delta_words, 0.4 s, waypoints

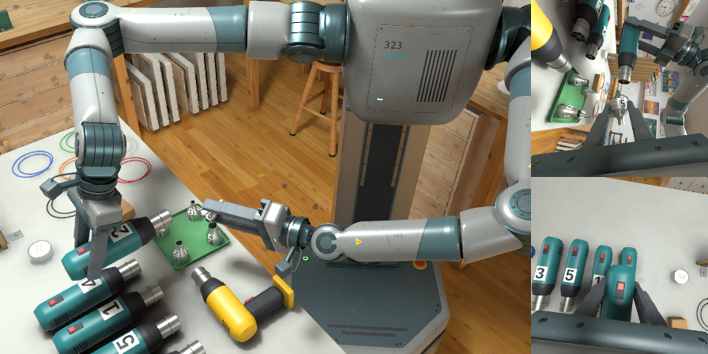R -348 783 628, -26 94 -20, -61 0 79, 54. L -117 771 751, -91 9 41, -19 -96 -22, 35. Camera 1724, -1 67 74, 100 1 0

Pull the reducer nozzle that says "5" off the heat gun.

R left 100 down 30 away 30 cw 1 close 10 L left 25 down 10 away 25 tipaway 20 ccw 8 tipright 17 close 10
